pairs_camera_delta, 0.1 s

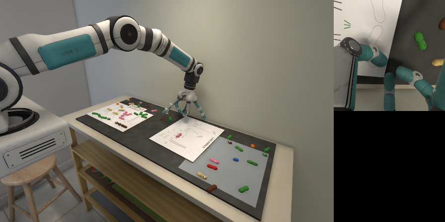R 85 17 930, -20 90 39, -17 -42 89, 21, tips 0 -18 133, 113 -36 129, 11 15 133, -11 15 133, -113 -37 129. Base. Camera 453, 3 -90 -43

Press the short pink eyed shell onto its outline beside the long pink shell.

position x=+0 y=+3 z=+3 thumb thumb_x=+0 thumb_y=+0 thumb_z=+0 index index_x=+0 index_y=+0 index_z=+0 middle middle_x=+0 middle_y=+0 middle_z=+0 ring ring_x=+0 ring_y=+0 ring_z=+0 little little_x=+0 little_y=+0 little_z=+0 | base forward=+0 left=+0 turn_left=+0.0
